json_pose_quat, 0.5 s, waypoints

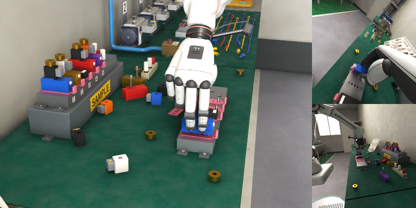R 486 275 71, -1 2 -100, -2 100 2, 23, tips 21 44 176, 34 88 178, 9 88 178, -14 60 79, -31 60 73. Base. Camera 350 1157 517, 24 -88 -41, -96 -27 2
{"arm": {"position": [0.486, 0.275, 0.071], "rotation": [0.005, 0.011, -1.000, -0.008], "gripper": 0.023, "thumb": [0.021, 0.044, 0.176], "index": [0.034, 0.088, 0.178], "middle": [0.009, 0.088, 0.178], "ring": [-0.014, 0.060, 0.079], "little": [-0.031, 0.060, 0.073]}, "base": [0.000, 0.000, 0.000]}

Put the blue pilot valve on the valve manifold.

{"arm": {"position": [0.484, 0.275, 0.053], "rotation": [0.004, 0.011, -1.000, -0.007], "gripper": 0.008, "thumb": [0.026, 0.080, 0.162], "index": [0.030, 0.068, 0.171], "middle": [0.008, 0.070, 0.170], "ring": [-0.014, 0.061, 0.079]}}
